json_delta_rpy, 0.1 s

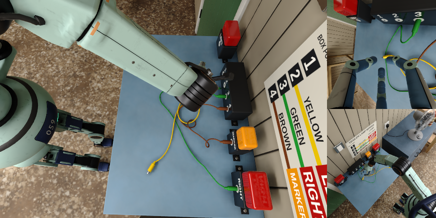R 596 148 106, 17 61 -77, -29 -72 -63, 25, tips 0 -20 147, 18 11 147, -18 10 147. Base. Camera 491 -191 628, -1 39 -92, 100 3 0

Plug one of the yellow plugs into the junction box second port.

{"arm": {"position": {"x": 0.4, "y": -2.5, "z": -6.3}, "rotation": {"roll": 1.0, "pitch": -0.5, "yaw": 5.4}}}
